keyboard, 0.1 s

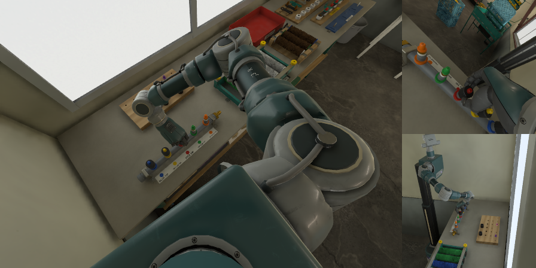R -96 642 261, 0 100 -1, 82 0 -58, 25, tips 15 28 124, 24 68 126, 7 67 125, -10 40 59, -21 40 54. Base. Head -34 66. Camera 753, 0 91 40, 100 0 0

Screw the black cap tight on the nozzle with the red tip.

> e11 x15
